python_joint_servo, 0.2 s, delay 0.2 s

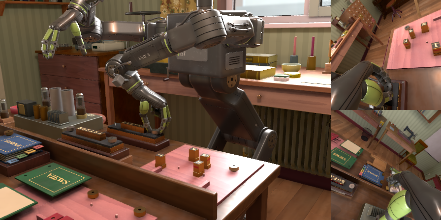R joints 93 28 -66 92 -119 97 -124, 562 -105 289, 0 0 -100, 100 0 0, 96, tips 15 -12 123, 21 106 124, 4 106 125, -13 107 122, -28 104 102. L joints 95 17 -113 87 110 -104 -160, 413 134 54, 0 0 -100, 69 -73 0, 17, tips 15 -30 125, 24 -63 125, 6 -63 125, -10 -43 56, -22 -42 51. Torso joints 378. Base. Camera 1055 902 375, -65 -72 -25, -74 67 -3
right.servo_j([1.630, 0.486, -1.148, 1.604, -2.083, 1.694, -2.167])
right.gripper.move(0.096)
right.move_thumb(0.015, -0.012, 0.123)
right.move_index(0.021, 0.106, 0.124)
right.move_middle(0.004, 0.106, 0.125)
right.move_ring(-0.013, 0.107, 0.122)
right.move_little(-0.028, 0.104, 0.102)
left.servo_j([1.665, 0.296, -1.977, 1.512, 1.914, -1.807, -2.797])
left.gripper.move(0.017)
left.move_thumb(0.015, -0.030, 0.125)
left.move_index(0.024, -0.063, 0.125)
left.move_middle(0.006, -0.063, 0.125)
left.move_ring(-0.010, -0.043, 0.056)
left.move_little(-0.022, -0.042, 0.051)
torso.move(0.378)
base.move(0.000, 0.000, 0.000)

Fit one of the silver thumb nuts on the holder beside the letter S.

right.servo_j([1.628, 0.486, -1.149, 1.605, -2.084, 1.692, -2.167])
left.servo_j([1.671, 0.289, -1.984, 1.526, 1.894, -1.809, -2.835])
left.gripper.move(0.003)
left.move_thumb(0.018, -0.041, 0.122)
left.move_index(0.023, -0.057, 0.124)
left.move_middle(0.006, -0.058, 0.123)
left.move_ring(-0.011, -0.043, 0.056)
